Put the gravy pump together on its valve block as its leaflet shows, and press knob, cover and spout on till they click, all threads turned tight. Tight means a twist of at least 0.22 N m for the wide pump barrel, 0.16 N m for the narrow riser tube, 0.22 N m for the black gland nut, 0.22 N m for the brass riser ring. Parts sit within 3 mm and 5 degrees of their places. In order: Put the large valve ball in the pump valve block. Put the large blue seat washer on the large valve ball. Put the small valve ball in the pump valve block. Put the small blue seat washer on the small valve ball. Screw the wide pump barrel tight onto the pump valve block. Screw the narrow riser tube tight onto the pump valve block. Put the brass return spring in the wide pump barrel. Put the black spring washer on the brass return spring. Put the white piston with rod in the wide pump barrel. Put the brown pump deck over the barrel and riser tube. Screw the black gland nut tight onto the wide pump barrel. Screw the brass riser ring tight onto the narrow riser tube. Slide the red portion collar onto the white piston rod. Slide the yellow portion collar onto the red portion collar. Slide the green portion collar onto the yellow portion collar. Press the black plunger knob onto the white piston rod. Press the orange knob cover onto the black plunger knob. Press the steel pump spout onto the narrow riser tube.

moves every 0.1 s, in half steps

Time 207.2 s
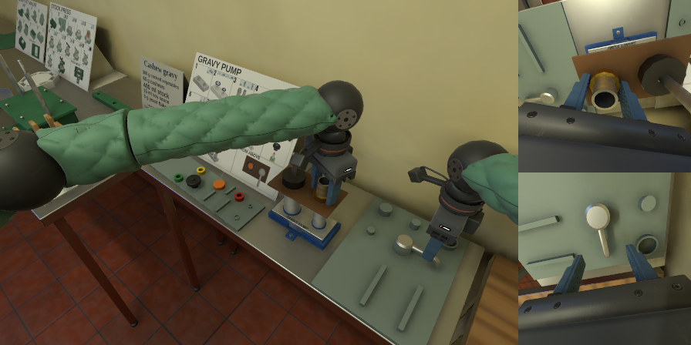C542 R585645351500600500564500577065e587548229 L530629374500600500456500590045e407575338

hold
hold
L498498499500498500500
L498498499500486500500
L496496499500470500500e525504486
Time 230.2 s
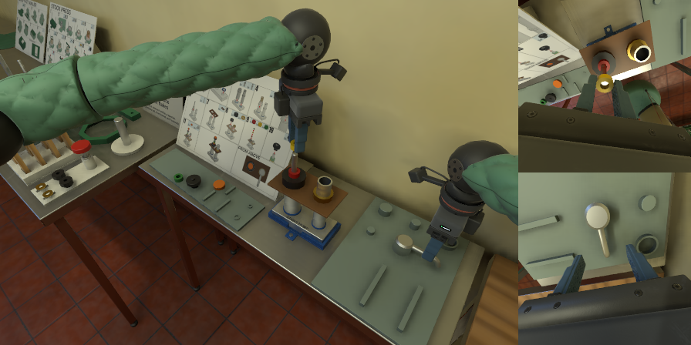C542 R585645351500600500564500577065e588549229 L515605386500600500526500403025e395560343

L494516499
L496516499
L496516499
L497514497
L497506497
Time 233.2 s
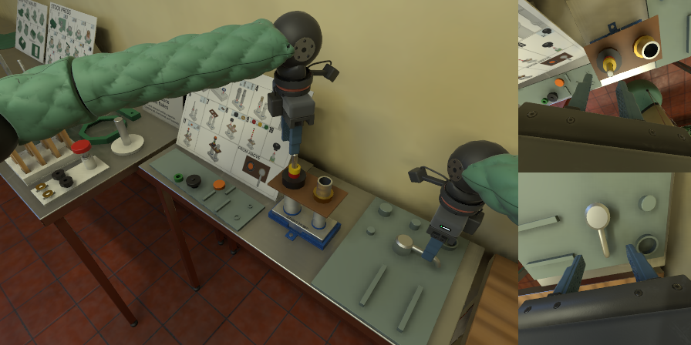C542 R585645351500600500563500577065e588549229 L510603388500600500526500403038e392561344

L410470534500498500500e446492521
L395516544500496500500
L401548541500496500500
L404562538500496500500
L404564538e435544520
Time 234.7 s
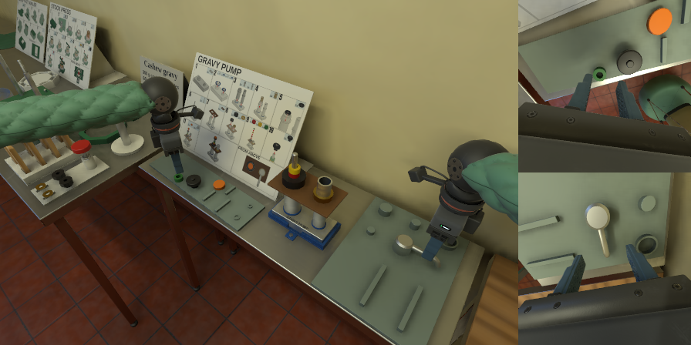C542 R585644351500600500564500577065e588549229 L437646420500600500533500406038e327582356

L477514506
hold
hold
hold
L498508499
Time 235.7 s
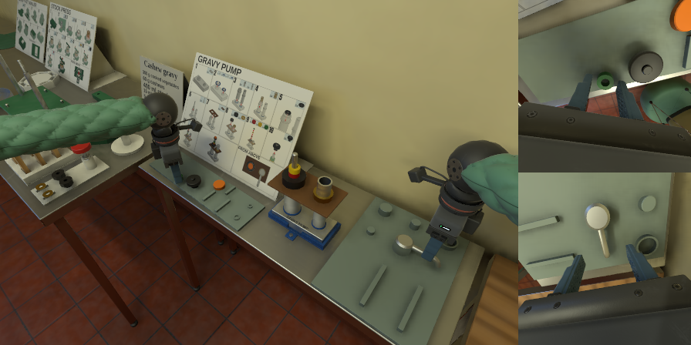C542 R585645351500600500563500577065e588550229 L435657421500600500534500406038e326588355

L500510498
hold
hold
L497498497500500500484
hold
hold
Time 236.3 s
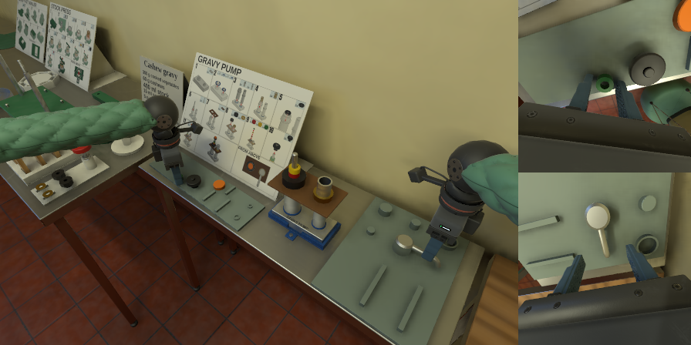C542 R585645351500600500564500577065e588550229 L435659421500600500534500406026e326589355

hold
hold
L500496498500500500496
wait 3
L498476499
L500450498e517482502
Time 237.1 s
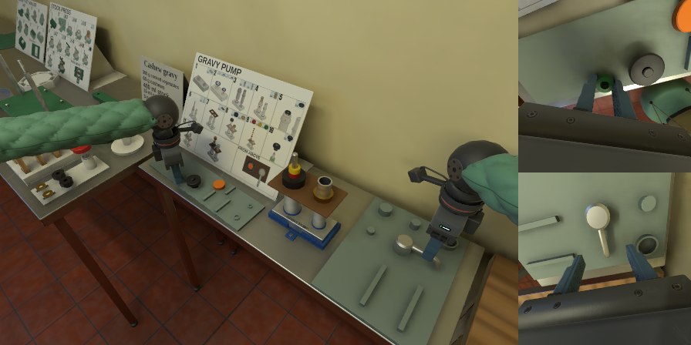C542 R585645351500600500564500577065e588550229 L435657421500600500534500406025e326588355

L505418495e519462504
L510396491e526458504
Re495502522 L523386486e536456504
L540392480e552452504
Re495504520 L559406473500502500500
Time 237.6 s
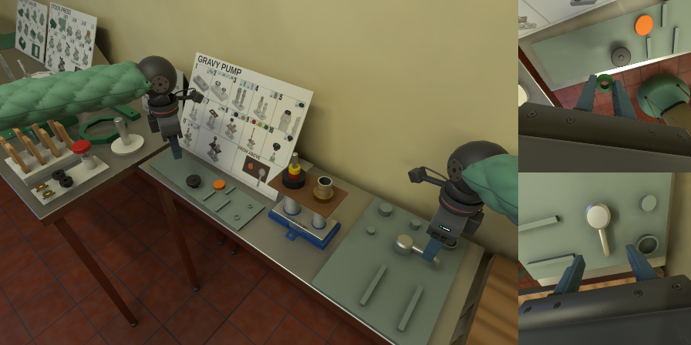C542 R585645350500600500564500577065e588550229 L441631418500600500534500406025e330575356

L576412467
L589438458500504500500
L600458453
L604468452500504500500
L606470452e610492488
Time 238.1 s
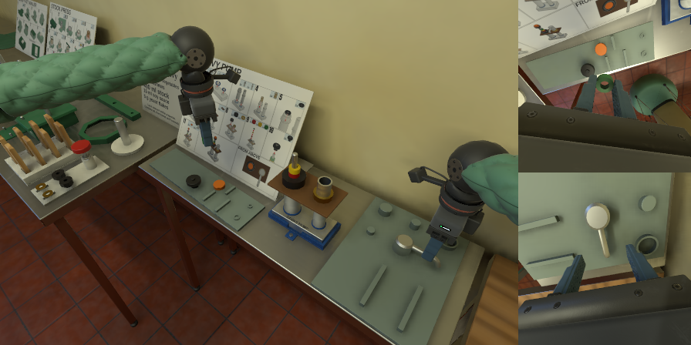C542 R585645351500600500563500577065e588549229 L466616407499600500531500405025e350567355

L606470452501504498500e614488485
L604468452501504498500e612490479
L601470451e615494474
L603470450500504500500e622494466
L600472455e622494460
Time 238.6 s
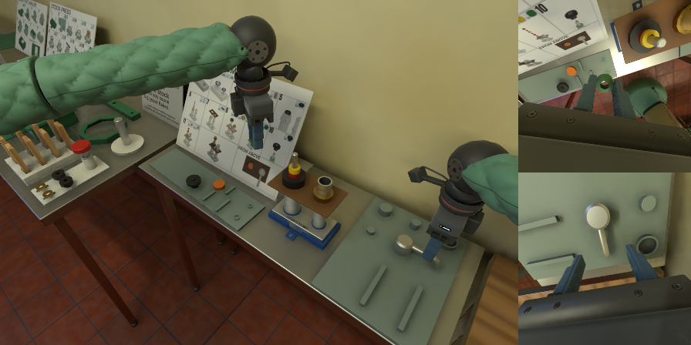C542 R585645351500600500563500577065e588549229 L496608394500600500528500404025e377562349

L594472457
L574478464501502498500
L547484474
L520490489500502500500
hold
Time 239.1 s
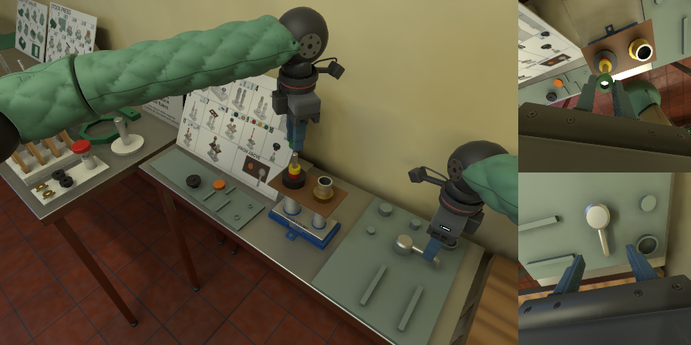C542 R585645351500600500563500577065e588549229 L514604387500600500526500404025e394560343

hold
hold
L497506497
L497514497
L497518497
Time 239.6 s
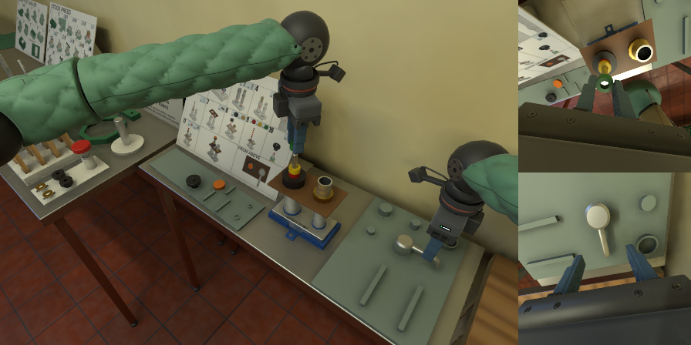C542 R585645351500600500564500577065e588549229 L514606386500600500526500403025e394561343

L498516499
L496516499
L495512497
L497506497
hold
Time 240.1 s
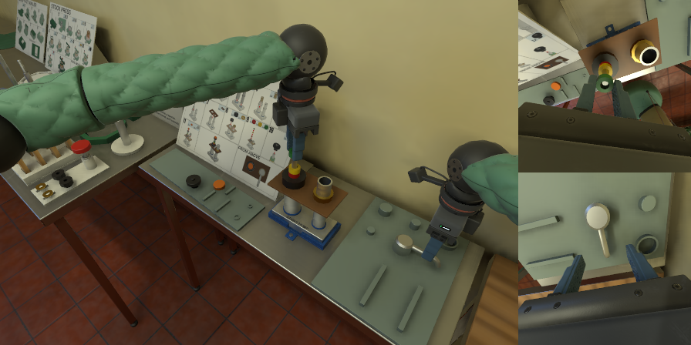C542 R585645351500600500564500577065e588549229 L514610387500600500526500403025e394564343

hold
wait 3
L495496497
hold
hold
hold
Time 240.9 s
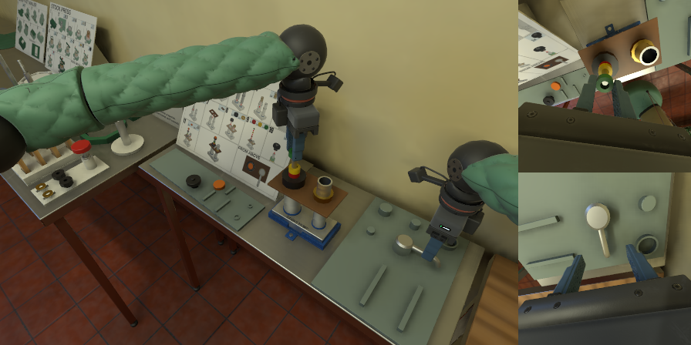C542 R585645351500600500564500577065e588549229 L514610387500600500526500403025e394564343

L497514497
L497532497e518522491
L498536499
L498526499
L497514497
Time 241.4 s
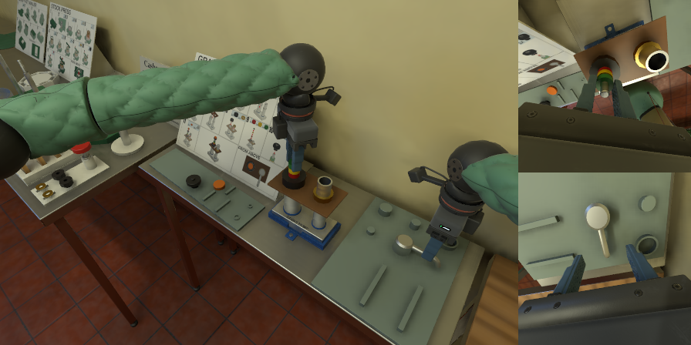C542 R585645351500600500564500577065e588549229 L514618386500600500526500403025e393567344

hold
hold
hold
L498498499500500498510
hold
hold
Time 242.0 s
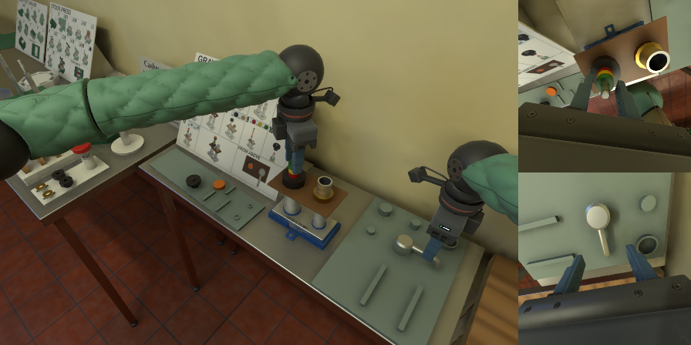C542 R585645351500600500564500577065e588549229 L514618386500600500526500403035e393567344

hold
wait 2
L497474497502500500518
L494450499
L475424506
L452416514e490468502
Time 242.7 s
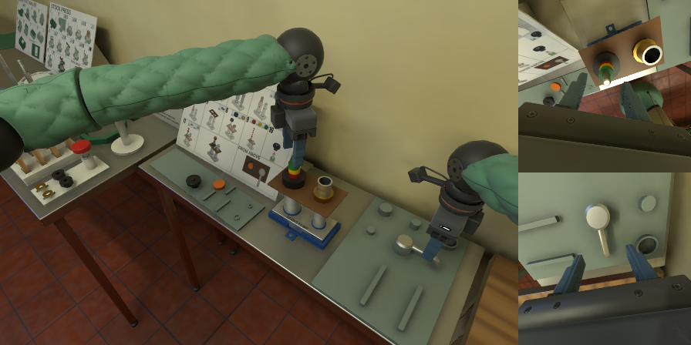C542 R585645351500600500563500577065e588549229 L513611387500600500526500403053e391563345

L422446527500496500500e458480514
L400490539e436504524
L392524545498496500500e428522526
L393542542498494500500
L398548537
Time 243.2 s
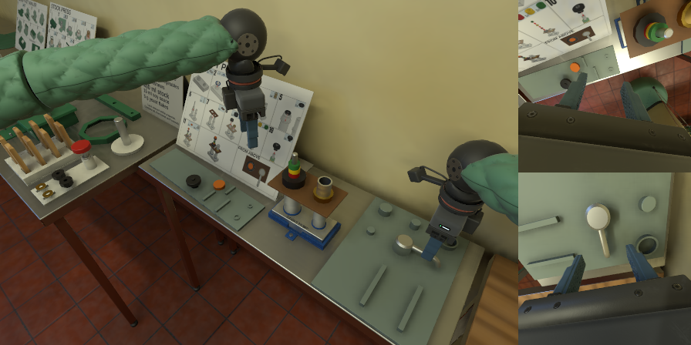C542 R585645351500600500564500577065e588549229 L487608398500600500529500404053e368562352

L396548538500496500500
L398548537500496500500e431532513
L396552540500496500500
L402560536500496500500
L411572534500496500500
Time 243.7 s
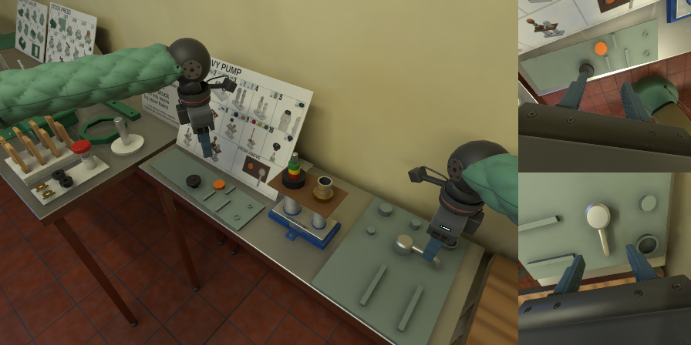C542 R585645351500600500564500577065e588550229 L459623409501600501533500406053e342571356

L430584527e470550503
L449590519e482548500
L469576509
L486552501
L496522499
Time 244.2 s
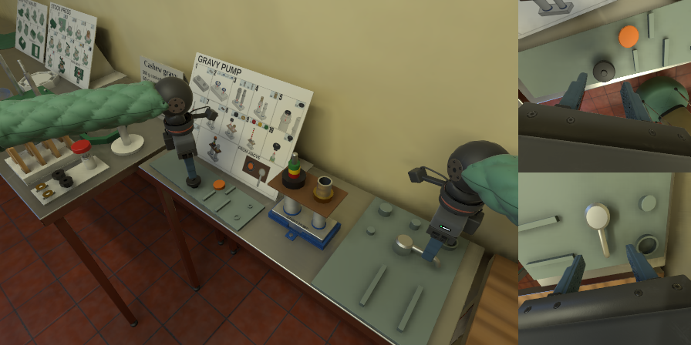C542 R585645351500600500564500577065e588550229 L447645414500600500534500406053e333581356

hold
hold
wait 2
L498498499
hold
L500498498
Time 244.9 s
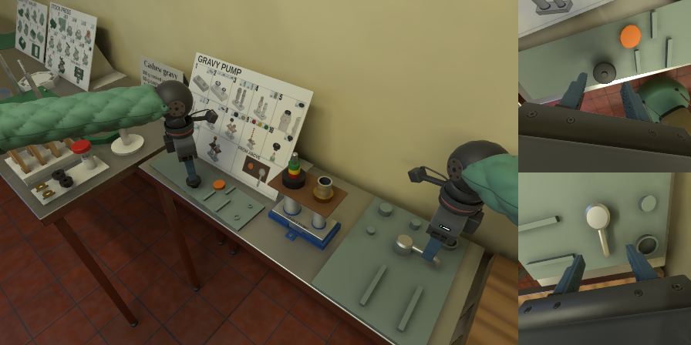C542 R585645351500600500564500577065e588550229 L447646414500600500534500406053e333582356

hold
hold
hold
Re494488526 L496510499e522508499
L496524499
L498532499
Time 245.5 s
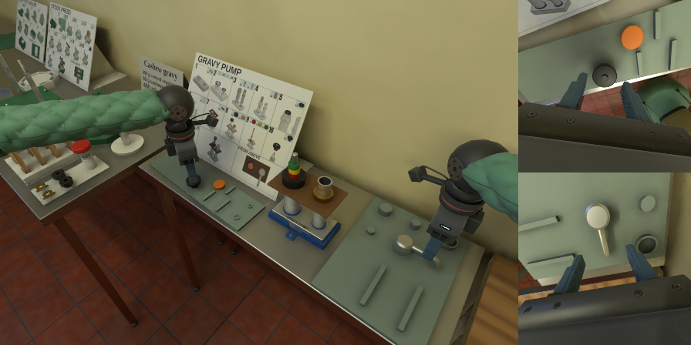C542 R585645351500600500564500577065e588548229 L447650414500600500534500406053e334583356

L498536499
L500530500
L498526499
L498512499
L498500499
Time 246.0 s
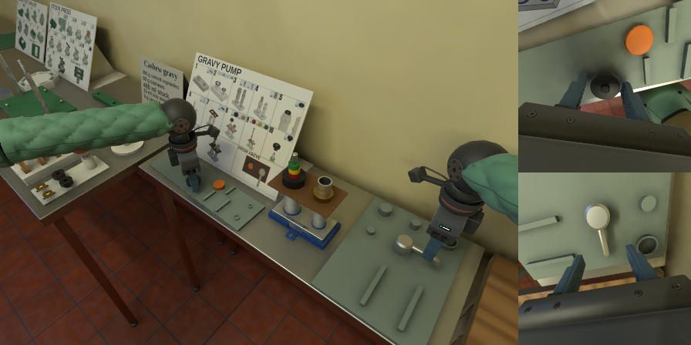C542 R585645351500600500564500577065e588549229 L447657414500600500534500406053e334588356

hold
hold
L498496499500500500484
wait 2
L499496496
hold
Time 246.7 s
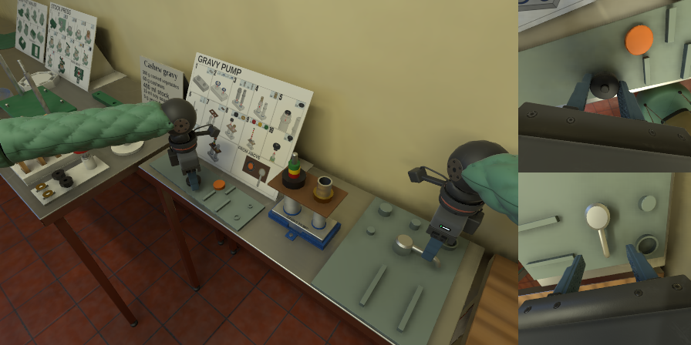C542 R585645351500600500564500577065e588549229 L447657414500600500534500406041e334588356

hold
L498496499500500500496
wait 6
L498476499
L500450498e521480503
L507420494e523466503
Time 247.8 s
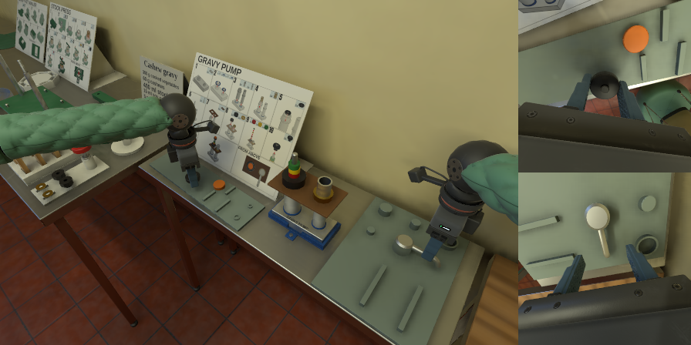C542 R585645351500600500564500577065e588549229 L448652414500600500534500406041e334585356

Re494496524 L516398490e530458503
L531394484e546458503
L548400476e560458500
L567408469
L578422467
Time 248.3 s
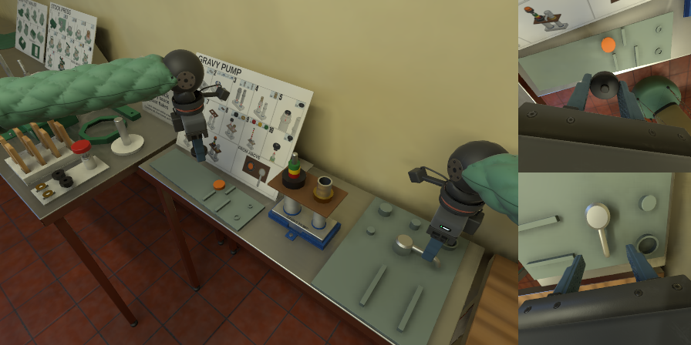C542 R585645351500600500564500577065e588548229 L457627410500600500534500406041e343571356

L591436461
L597446458e606478487
L598452456500498500500e613482483
L598452456e614482477
L600454455e619484471
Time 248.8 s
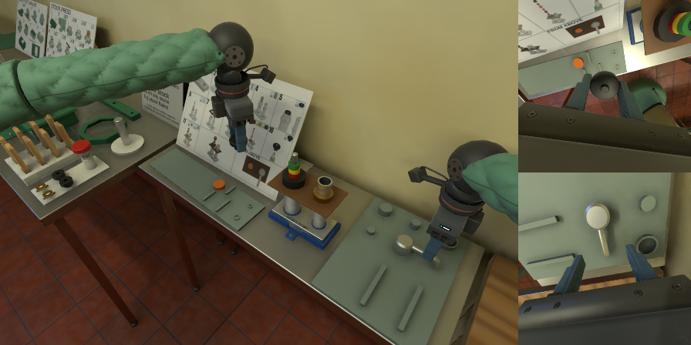C542 R585645351500600500563500577065e587548229 L486611398500600500535500406041e367563352

L601454457e619488465
L595458458e618490461
L593462459e621488454
L569478469
L542492479
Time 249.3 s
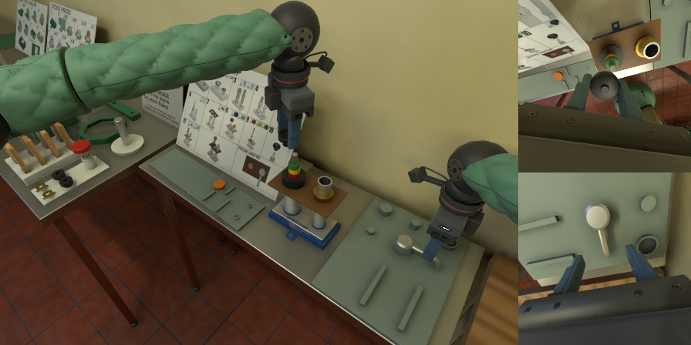C542 R585645351500600500563500577065e587548230 L512602388499600500535500406041e392558343

L518496489
hold
L496496499
hold
L499498496
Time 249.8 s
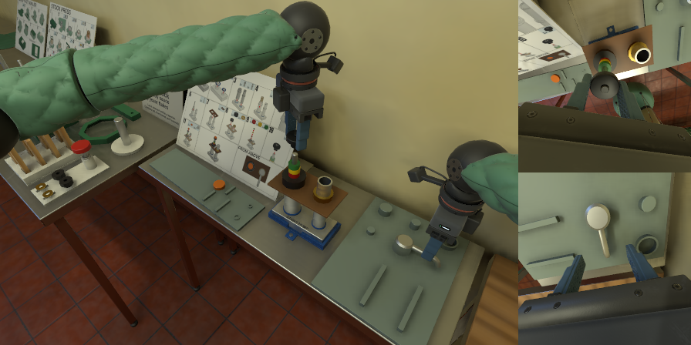C542 R585645351500600500563500577065e587548229 L514602387500600500535500406041e395558342

L497508497
L497518497
L496520499
L496520499
L496520499
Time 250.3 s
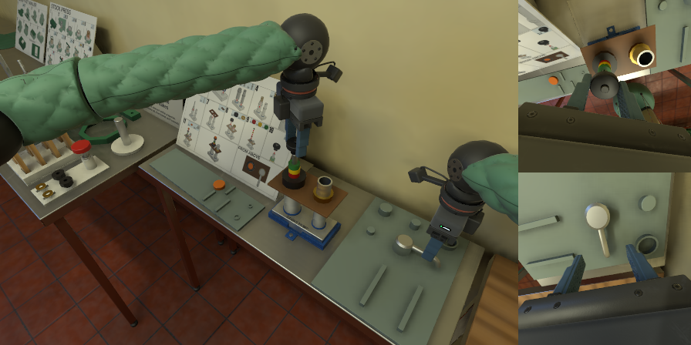C542 R585645351500600500564500577065e587548229 L514607387500600500535500406041e394561343

L497518497
L499510496
hold
L497498497
hold
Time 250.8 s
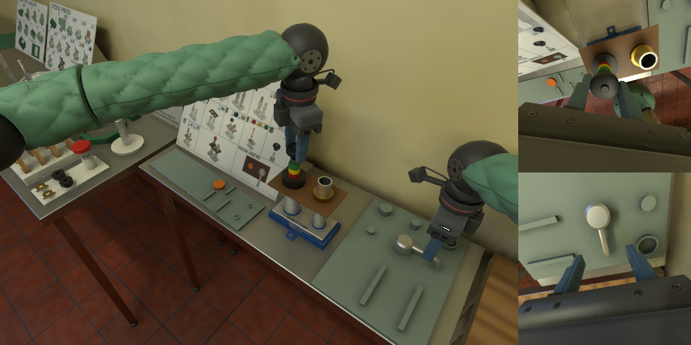C542 R585645351500600500564500577065e587548229 L514610386500600500535500406041e394563343

L498498499500500500490
hold
hold
hold
hold
L495504497
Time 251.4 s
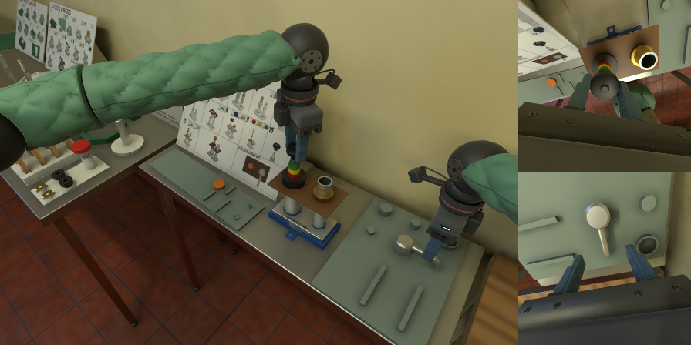C542 R585645351500600500564500577065e587548230 L514610386500600500535500406040e394563343

L495510497
L498514499
L498520499
L498522499
L498522499
